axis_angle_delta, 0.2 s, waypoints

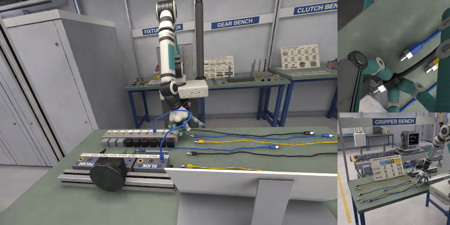R 448 56 33, 1 24 -97, 100 -6 0, 12, tips 0 -16 132, 100 -32 140, 8 11 131, -8 10 131, -91 -29 145. Base. Camera 1152 87 473, -90 -14 -41, -10 99 -11

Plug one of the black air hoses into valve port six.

position: 0.0 -0.4 0.2; rotation: -0.24 -0.95 0.18 0.1; gripper: 0.1; thumb: 0.0 1.3 -1.1; index: 0.0 -0.1 -0.1; middle: -0.2 -0.6 -0.3; ring: 0.1 -0.7 -0.4; little: 0.0 0.0 0.0
base: 0.0 0.0 0.0
